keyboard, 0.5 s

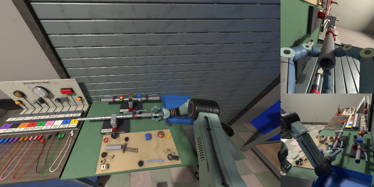R 90 625 483, -100 7 -5, -8 -96 25, 28, tips 0 -23 132, 20 12 133, -16 9 131. Base. Camera 740, 0 64 77, 100 0 0

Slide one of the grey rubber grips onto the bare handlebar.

> a5 s4 k26 e2 l1 x16 thumb 0 5 -2 index -6 -4 -5 middle 6 -3 -3
